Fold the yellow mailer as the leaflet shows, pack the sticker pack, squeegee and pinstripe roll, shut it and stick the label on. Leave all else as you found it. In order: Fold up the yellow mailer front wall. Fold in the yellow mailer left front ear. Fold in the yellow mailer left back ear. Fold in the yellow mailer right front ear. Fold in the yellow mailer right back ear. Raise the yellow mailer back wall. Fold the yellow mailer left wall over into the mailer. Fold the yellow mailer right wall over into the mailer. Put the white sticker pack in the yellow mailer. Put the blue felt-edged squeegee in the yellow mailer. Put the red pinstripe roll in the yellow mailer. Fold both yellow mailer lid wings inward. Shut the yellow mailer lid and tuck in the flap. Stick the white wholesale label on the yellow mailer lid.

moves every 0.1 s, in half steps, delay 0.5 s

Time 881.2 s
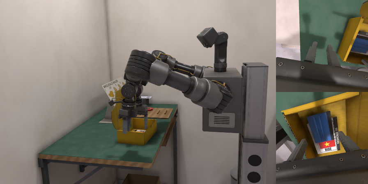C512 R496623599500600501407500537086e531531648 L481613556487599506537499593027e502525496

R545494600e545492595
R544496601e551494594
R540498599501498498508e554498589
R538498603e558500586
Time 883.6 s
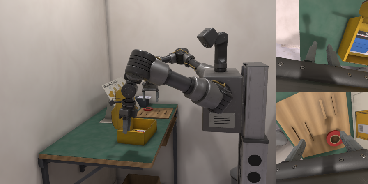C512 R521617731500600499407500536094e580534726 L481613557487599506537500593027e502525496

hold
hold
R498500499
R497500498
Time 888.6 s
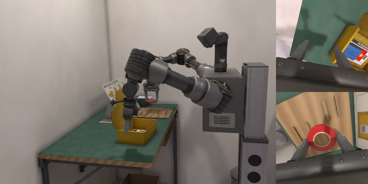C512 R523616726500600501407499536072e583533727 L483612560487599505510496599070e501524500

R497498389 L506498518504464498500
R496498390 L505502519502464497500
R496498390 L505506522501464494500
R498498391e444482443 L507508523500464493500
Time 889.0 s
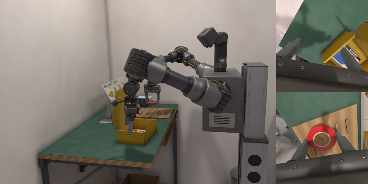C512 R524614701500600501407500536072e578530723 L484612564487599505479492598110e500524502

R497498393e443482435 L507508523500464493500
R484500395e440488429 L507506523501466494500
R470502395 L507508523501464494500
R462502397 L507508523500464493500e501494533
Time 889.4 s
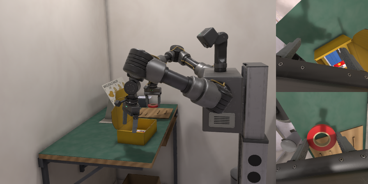C512 R523614678500600501407500536072e568527715 L485612567488599504454491588110e499524507

R460502401 L505508522500464493500e505486534
R460502401 L507506523500464493500e503492530
R458504402 L507508523500466496500
R450514409 L497518524500470496500
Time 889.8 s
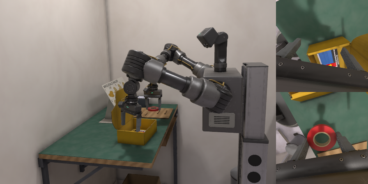C512 R522613658500600501407500536072e555524702 L486613572492600502434493575110e498526513

R446524423 L487528522500476496500
R464520455 L485528514
L491524506
L497518505
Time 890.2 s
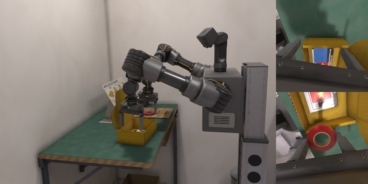C512 R513614634501600500407501536072e543524683 L488615577497600500415498552110e498525520

L501520503500500500500
L499522502
hold
hold
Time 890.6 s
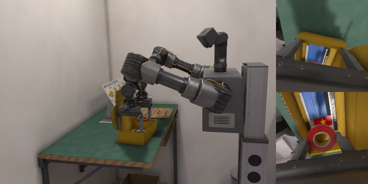C512 R503618618501600501407501536072e535528667 L486620581500600500407501536110e496529525

hold
hold
hold
R495502501
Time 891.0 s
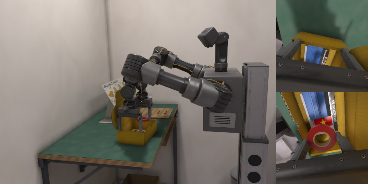C512 R504617618500600500407500536072e535528667 L485621582500600500407500537110e495530525

R492504502
R493504503
hold
hold
R496504502
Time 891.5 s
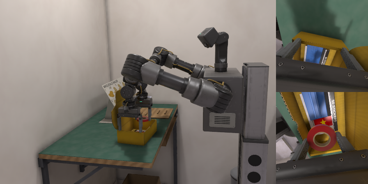C512 R504618618500600500407500536072e535528667 L485621582500600500407500537110e495530525

R495528501
R495554501e487528494
R493566503
R493566503
R496554502
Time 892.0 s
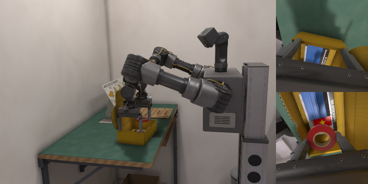C512 R503618618500600500407500536072e535528667 L485621582500600500407500537110e495530525

R497538501
R497520501
R497508501500500500514
hold
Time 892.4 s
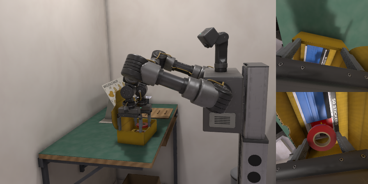C512 R503629618500600500407500536072e532534667 L485621582500600500407500536110e495530525

hold
hold
R496494502
R497456501
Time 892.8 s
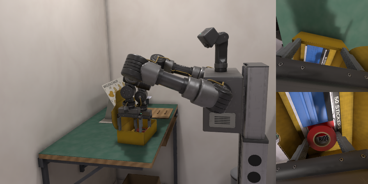C512 R503635618500600500407500536072e530540667 L485621582500600500407500536110e495530525

R500418504500500500474
R506410520497500501500
R517432541492500502500e541452564
R528458570486500503500e552470604
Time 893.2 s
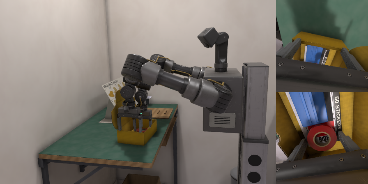C512 R503635618500600500407500536086e530540667 L485621582500600500407500536110e495530525

R531474589480500506500e563492632
R520480587474500508500e572510637
R506478576470500510500e578520626
R492474568467500513500
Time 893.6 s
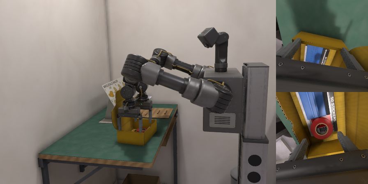C512 R504622620499600500407499536081e534531670 L485621582500600500407500536110e495530525

R484470565465500512500
R481470563462500512500
R482470561462500512500
R481468563464500513500
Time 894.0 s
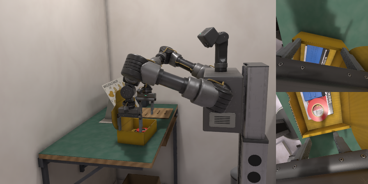C512 R510613638493598483407500536060e547528695 L485621582500600500407500536110e495530525

R478468559464500513500
R466476545461500514500
R455486529461500514500
R447490517464500513500
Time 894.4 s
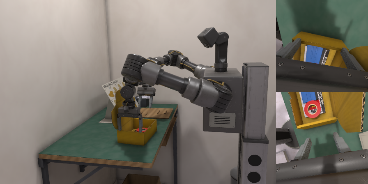C512 R508608650485591462407500536060e564535717 L485621582500600500407500536110e495530525

R444490515464502513500e500542507
R444492515463502515500
R446492516463500515500
R447490515462500512500
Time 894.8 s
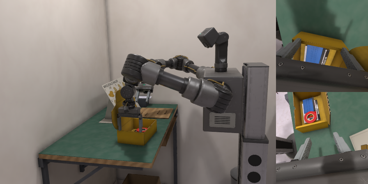C512 R503601662476575438407500536060e579546729 L485621582500600500407500536110e495530525

R447492503467502513500
R452496464479502508500
R460500427
R476502439
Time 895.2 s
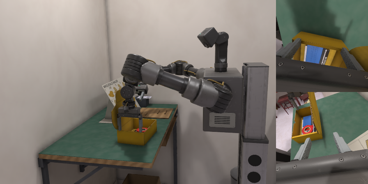C512 R491598665469550419407500536060e579555731 L485621582500600500407500536110e495530525

R489502475
R496504500
hold
hold
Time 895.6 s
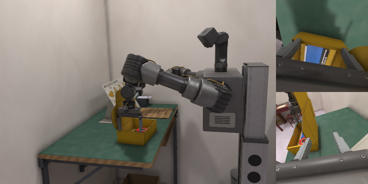C512 R481596662466532411407500536060e574566730 L485621582500600499407500536110e495530525

hold
hold
R496504500
hold
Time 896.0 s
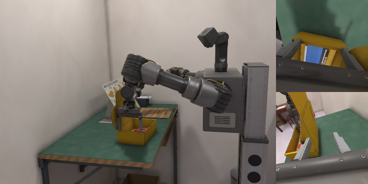C512 R480596656466531412407500536060e570567728 L485621582500600500407500536110e495530525

hold
hold
R521504492
R542504481
R547502472e535498516
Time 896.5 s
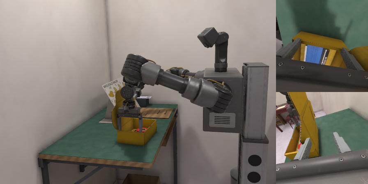C512 R480596656466531412407500536060e570567728 L485621582500600500407500536110e495530525

R542500462500500500503
R528500449500498500503
R516500439498498499503 L499520502
R501500437
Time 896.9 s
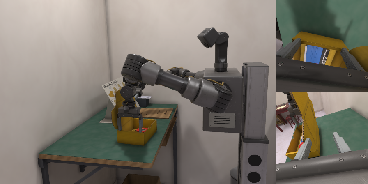C512 R481596655466532412407500536060e572568728 L485621582500600500407500536110e495530525

R488500439498500499483
R478502447
R475504457500500500462
R474504470
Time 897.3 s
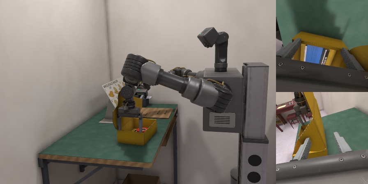C512 R491597646465532412407500537063e577568731 L485621582500600500407500537110e495530525

R475502483500500500468
R481502493
R487502499
hold
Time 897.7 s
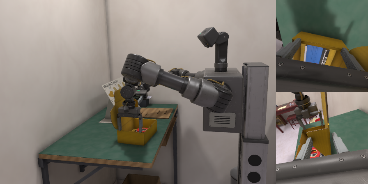C512 R489596634466531411407500536046e571569728 L485621582500600500407500537110e495530525

hold
R494508499501502498497
R494512499
hold
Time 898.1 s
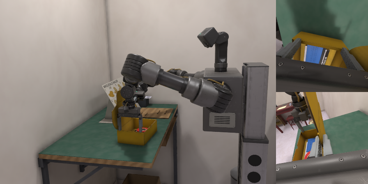C512 R485596631466531411407500536008e566570725 L485621582500600500407500537110e495530525

hold
L503502499
L508482495504498498460
L513466482516498493460
L511458467528500489460
L487462459534500486460
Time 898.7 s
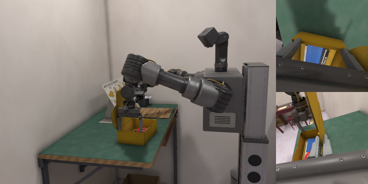C512 R485596631466531411407500536007e565570724 L485621582500600500407500537110e495530525

L460466462537500485467
L448470466536500487500
L447472468536500487500
L445470467536500487500e517528426
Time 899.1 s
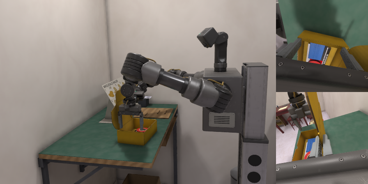C512 R484596632467531411406500535007e565570724 L488616580503600507407500536100e496529520

Re497496501 L446470465536500487500
L447468468536500487500
L447470472535500484500
L449478492534500486500
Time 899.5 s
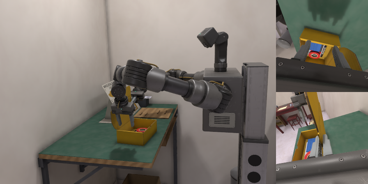C512 R484596631466531411407500536007e565570724 L480609572513594532407500537060e498533496

L452488513534498486500
L452492525536498487500
L452492525536500487500
L453492523536500487500
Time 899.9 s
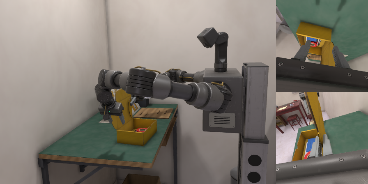C512 R484596631466530411407500536007e565569724 L469602565522580556407500537060e501539482

L452490525536500487500
L454490526534498486500
L464492532532498486500
L494496557519500493500
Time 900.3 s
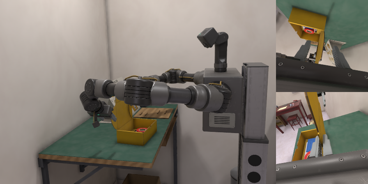C512 R484596631466531411407500536007e565569724 L460599567528563572407500536060e499548482

L526500577508500498503
L546500551
L552500506
L555500486
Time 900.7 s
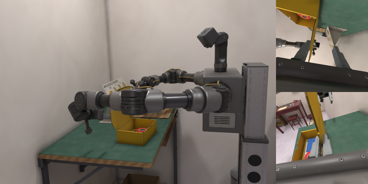C512 R484596631466531411407500536007e565569724 L449596572534537587407500536060e494558488

L559500496
L557502514e515512464
L553502532
L544502543
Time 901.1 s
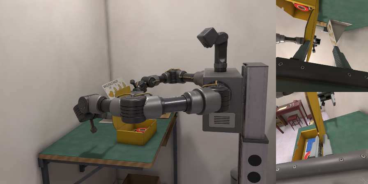C512 R484596631466530411407500536007e565569724 L454596584535531589407500537063e493566491

L536502550498502499483
L526502551
R498512503 L515502549500500500462
L502502539
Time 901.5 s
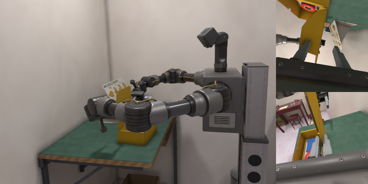C512 R485596631468531411406500534007e565569724 L467596584534531589407500536062e497570480

L494500529500500500461
L492500516
R496512502501502498500 L497500510
hold
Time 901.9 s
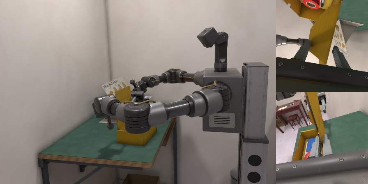C512 R484596631466531411406500535007e565569724 L474596594535531588407500537053e496572483

R496512502 L501502505
L501502505500500500497
hold
hold
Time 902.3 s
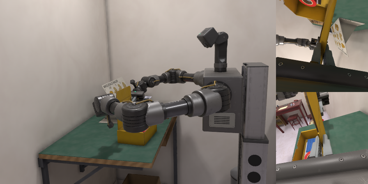C512 R485596631467530411406500535007e565569724 L472596599535531589407500536008e494573487

L516502493500498500540
L527502479500498500540
L518502455500500500540
R491512506503508499504 L498502433500502500540
L480502418498502499540
L472500415498502499520
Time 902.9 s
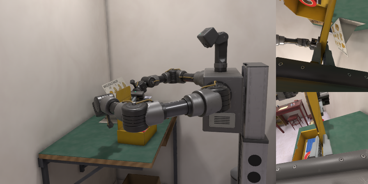C512 R485596631467530410406500534007e565569724 L472596599535531588407500537007e494573488

L468492425495500501500
L469482439489498507500
L471470459478496513500
L473460479471496517500
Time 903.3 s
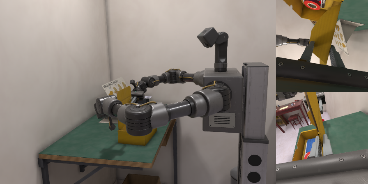C512 R485596630467530410406500534008e565569724 L474596589534531589407499536049e498574480

L475456492467496520500e495406523
L473454498466496521500
L464458520469492524500
L455462548475490527500
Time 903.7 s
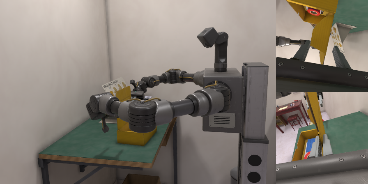C512 R484596631467530411406500535007e565570724 L469594575533535588406499535062e501568473

L449468565475490529500
L448470571477490530500
L458470577478490529500
L473474579477490526500
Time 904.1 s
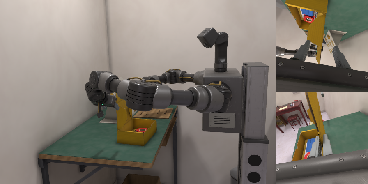C512 R484596631467530411406499535007e565570724 L463584572522560577406492533062e501550477

L496480588476490525500
L519486596473490521500e512444603
L530490598474492519500e519446612
L533488597475494518500e526452619
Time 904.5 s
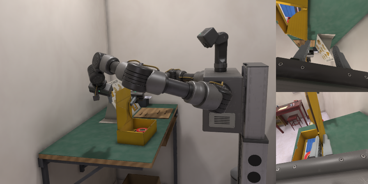C512 R484596631466530411406500535007e565570724 L453577585503575567407478528062e498536493

L536492594476494516500e534460621
L545496592477494514500
L548500590478494513500
L550500579480494509500
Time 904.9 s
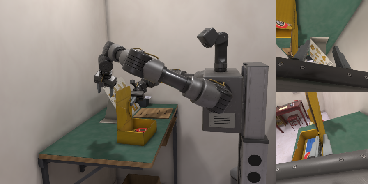C512 R484596631467530411406500535007e565570724 L453572603485584551409468527062e498524514

L554496542486496503500
L556492501494500499500e522472502
L557504476493502484500e513474482
R498512503 L556520473490502473500e507488497
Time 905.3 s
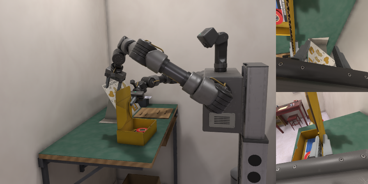C512 R484596631466530411406499535007e565570724 L462571623474590536412462529062e505515539

L548538482489502472500e502498501
L541550487491504476500e492508498
L531560491495502485500e482520491
L523564493498500492487e474526489
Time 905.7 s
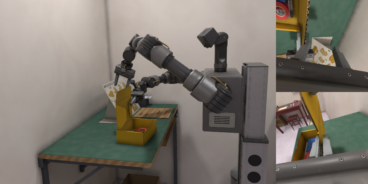C512 R484596631466530411406499535007e565570724 L472570630471592527412463531061e514511553

L523554493497502493500
L523538493496502491500
L516522496
hold
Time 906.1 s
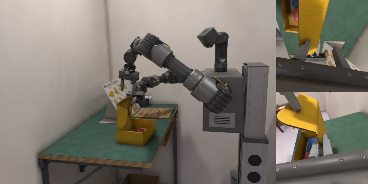C512 R485597630467530411406498534008e565569724 L483577626488597521408481534061e514510552

hold
hold
hold
hold
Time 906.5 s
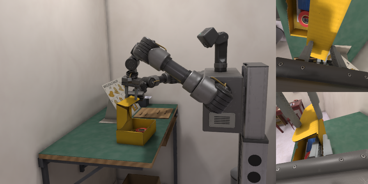C512 R485597630467530411406498534008e565570724 L488586624492598520407485534048e510514550

R509506505500504496540
R522502506500504496540
R533500527500502496540
R536498550500500496540
R535498566501500498540
R533502574501500498460e556490531
